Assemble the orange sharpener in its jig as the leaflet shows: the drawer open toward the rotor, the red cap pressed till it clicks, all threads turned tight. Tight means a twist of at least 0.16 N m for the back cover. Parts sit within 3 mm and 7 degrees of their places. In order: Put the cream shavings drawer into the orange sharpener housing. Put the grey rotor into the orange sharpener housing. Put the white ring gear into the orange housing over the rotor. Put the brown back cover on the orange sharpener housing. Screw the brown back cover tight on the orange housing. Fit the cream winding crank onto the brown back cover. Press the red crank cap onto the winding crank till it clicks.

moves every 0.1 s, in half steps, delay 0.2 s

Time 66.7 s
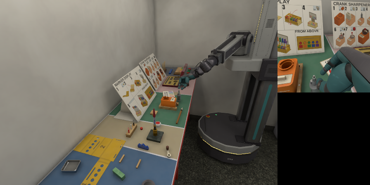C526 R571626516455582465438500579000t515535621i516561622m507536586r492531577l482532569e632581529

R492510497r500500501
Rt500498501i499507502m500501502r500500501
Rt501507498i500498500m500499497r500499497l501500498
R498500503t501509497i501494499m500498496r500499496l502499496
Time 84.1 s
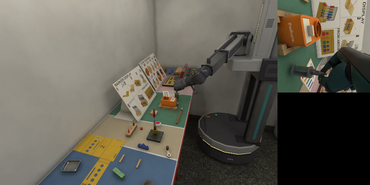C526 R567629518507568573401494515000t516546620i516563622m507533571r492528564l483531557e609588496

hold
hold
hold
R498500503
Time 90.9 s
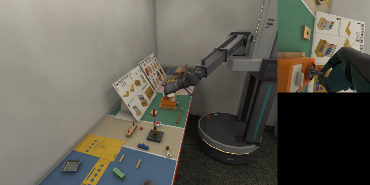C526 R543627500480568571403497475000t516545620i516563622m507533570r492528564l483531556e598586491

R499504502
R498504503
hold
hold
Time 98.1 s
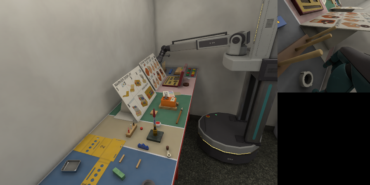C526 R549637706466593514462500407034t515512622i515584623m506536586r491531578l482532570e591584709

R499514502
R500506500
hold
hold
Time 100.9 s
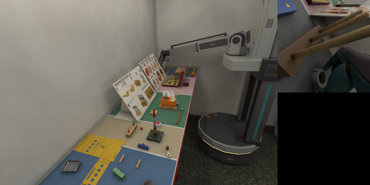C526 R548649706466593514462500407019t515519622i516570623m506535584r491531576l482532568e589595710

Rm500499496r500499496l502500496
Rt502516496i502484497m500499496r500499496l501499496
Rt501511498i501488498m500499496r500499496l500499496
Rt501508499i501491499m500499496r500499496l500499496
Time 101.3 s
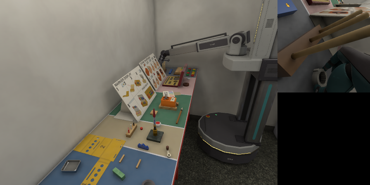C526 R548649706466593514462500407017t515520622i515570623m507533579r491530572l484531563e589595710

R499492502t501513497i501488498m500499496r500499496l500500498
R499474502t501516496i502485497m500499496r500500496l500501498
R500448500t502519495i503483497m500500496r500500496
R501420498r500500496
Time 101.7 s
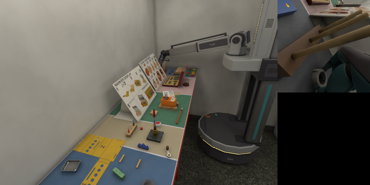C526 R547648706466593514462500407017t515520622i515570623m507532574r492528568l483530558e589593710

R507400497t501517496i502483497m500500497
R513388495
R521386490500508500500
R530392482500524500500
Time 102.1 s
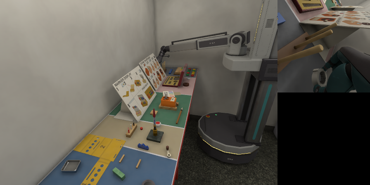C526 R548630706466593514462500407016t515521622i515570623m507532570r492528565l483531557e591576709

R540406467500542500500
R549426451499558502500
R554446437499570502500
R554466426500576500500
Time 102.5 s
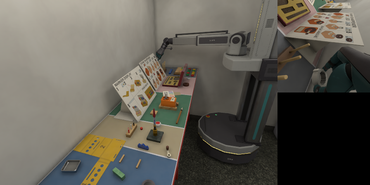C526 R556609701470593521443500418016t515521622i515570623m507532570r492528565l483531557e604558695

R548482414500578500500
R539496410500576500500
R529502410500572500500
R520506412502566501500
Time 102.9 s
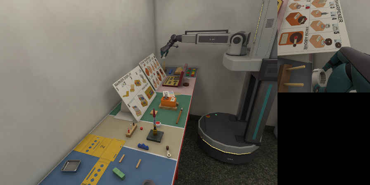C526 R567602685485593534408500460016t515521622i515570623m507532570r492528565l483531557e619554663

R509508421502556501500
R503508433500544500500
R498506450500530500500
R498504464500520500500
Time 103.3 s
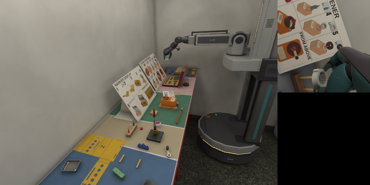C526 R571603669500593538400499501016t515521622i515570623m507532570r492528565l483531557e621555642

R497504481500510500500
R497502493
hold
hold
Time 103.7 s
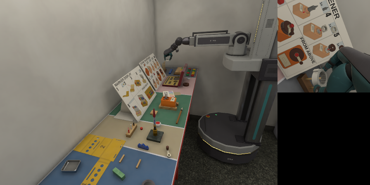C526 R571604661505593538402499518016t515521622i515570623m507532570r492528565l483531557e619556631

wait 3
R500502503
hold
R499502502
hold
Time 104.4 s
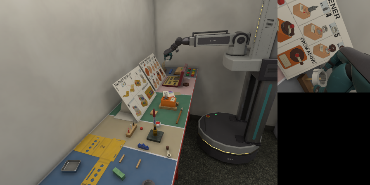C526 R571604661506593537402499517016t515521622i515570623m507532570r492528565l483531557e619556631

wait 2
B500503500
B499507500
B498513500
B498518500
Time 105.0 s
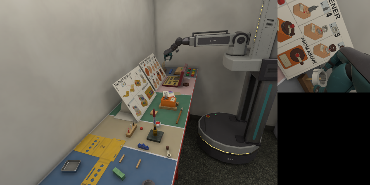C526 R571604660506593537402499517016t515521622i515570623m507532570r492528565l483531557e619556630

B497523500
B496528500
B496533500
B495538501
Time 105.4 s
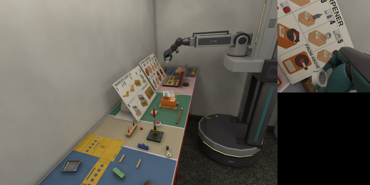C526 R569604650506593537402499517016t515521622i515570623m507532570r492528565l483531557e617556621

B494543501
B494547500
B494550500
B493553500
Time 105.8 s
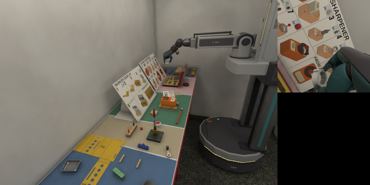C526 R565604633505593537402499517016t515521622i515570623m507532570r492528565l483531557e614556603

B493556500
B492560500
B492561501
B492562501
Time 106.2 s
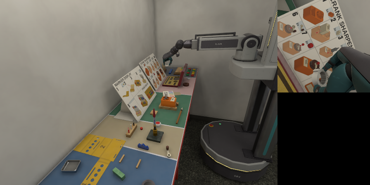C526 R561604609505593537401499517016t515521622i515570623m507532570r492528565l483531557e609556580

B492564500
B492565500
B492566501
B491567501
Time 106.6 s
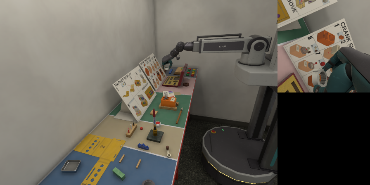C526 R555604582505593537401499517016t515521622i515570623m507532570r492528565l483531557e604556553

B491565500
B492564500
B492562500
B492561500
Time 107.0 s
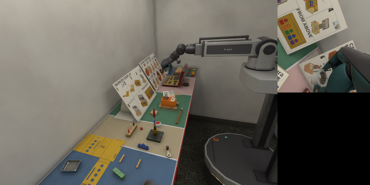C526 R550604555505593538401499517016t515521622i515570623m507532570r492528565l483531557e598556526

B492557501
B493555501
Rt500516497i503482497r500500498 B494552500
B494549500
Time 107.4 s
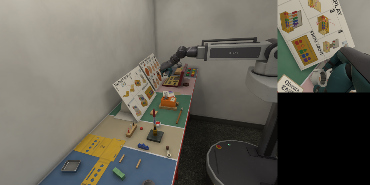C526 R545604530505593538401499517016t515521622i515570623m507532570r492528565l483531557e593556501

B494545500
B494541500
B495536500
Rt502518496i501485497 B496531501
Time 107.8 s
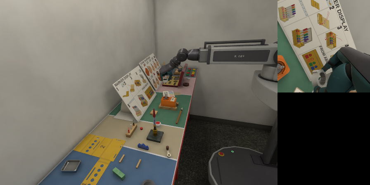C526 R541604510505593538401499517017t513519622i516569623m507532570r492528565l483531557e590556481

B497526501
B497521500
Rt503519495i502484497 B498516500
B499511500
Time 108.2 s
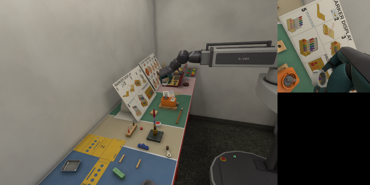C526 R539604499505593538401499517017t513519622i515569623m507532570r492528565l483531557e588556470

B500506500
hold
hold
R503510507
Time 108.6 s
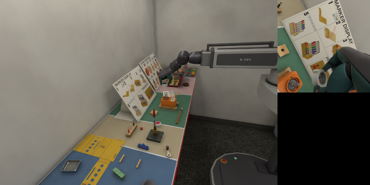C526 R538604496505593538401499517016t514520622i515569623m507532570r492528565l483531557e587556467

R506524509
R508544513498502499500
R510560514
R508566513497502500500
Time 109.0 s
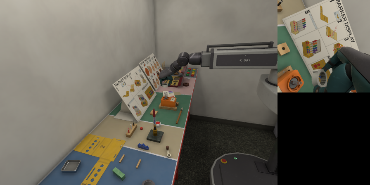C526 R540609497506593537401499517016t514520622i515569623m507532570r492528565l483531557e588560468

R506564509497502500500
R502554504
R500546503
R499532502
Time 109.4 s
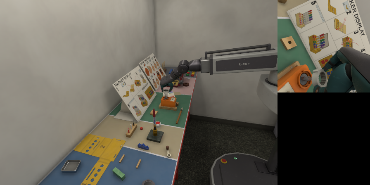C526 R541622499506593536402499518016t514520622i515569623m507532570r492528565l483531557e588570470

R499520502
hold
hold
hold
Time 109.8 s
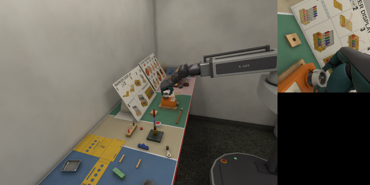C526 R541627499506593536402499518016t514520622i515569623m507532570r492528565l483531557e588574470

hold
R499502502
R497504500500504500500
R494508501
R496510502
R499512502498502499500
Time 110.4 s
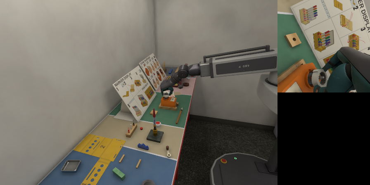C526 R541627499507593536402499520016t514520622i515569623m507532570r492528565l483531557e587575470

R499512502
R499510502
R499508502t503518496
R500506500
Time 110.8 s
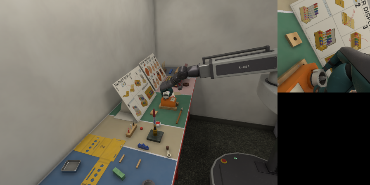C526 R541630499507593535402500521016t514520622i515569623m507532570r492528565l483531557e587577470

R500506500
R499506502
R499506502
R499506502
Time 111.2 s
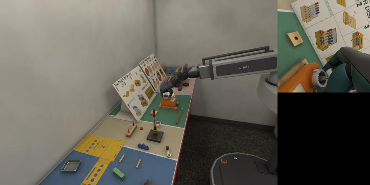C526 R541631499507593535402500521016t515520622i515569623m507532570r492528565l483531557e587578470

R499506502
hold
R499500502
hold
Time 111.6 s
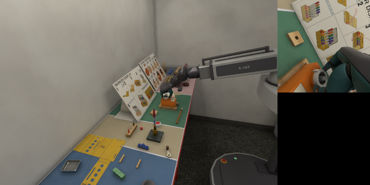C526 R541632499507593535402500521016t515520622i515569623m507532570r492528565l483531557e587578470

hold
hold
hold
hold
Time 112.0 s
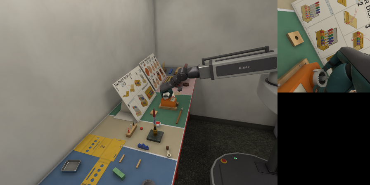C526 R541632499507593535402500521016t515520622i515570623m507532570r492528565l483531557e587578470

Rt501514497i502487498
R500502500t501505499i501495499r500500499
Rt500499500i500501500r500500499l501500500
Rr499500500l500500499
Rt500499500r499500500l500500501
Rt500499500i500501500r500500499l500500501
Rt500497500i500502500r501500500
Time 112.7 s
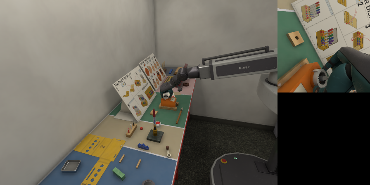C526 R541632499507593535402500521019t515518622i515572623m507532570r491528565l483531556e587578470

Rt501494500i500508500m500500503r500500503l500500503
Rt501492500i501513500m500502510l500500504
Ri500511500m500501508r499502508l500500506
Rt500498500i500504500m500500508r500502507l500501509
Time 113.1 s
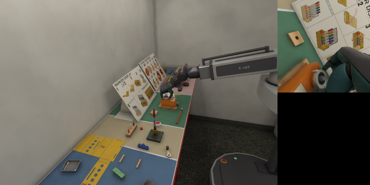C526 R541632499507593535402500521029t515512622i515579623m507532573r492528568l483531559e587578470

R499500502t500502500m499503508r500501505l500500505
Ri500498500m499503507r500501503
Rm500501503r500501503l500501502
Rm500501503r500501503l500501505
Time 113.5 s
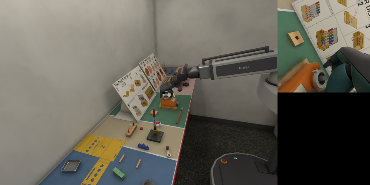C526 R541632499507593535402500521033t515512622i515583623m506535584r491530575l482531565e587578470

R499498502t500498500i500502500
R499484502t500494500i500506500
R504468505t500491500i500509499
R523458526500510500500
R547456552500522500500
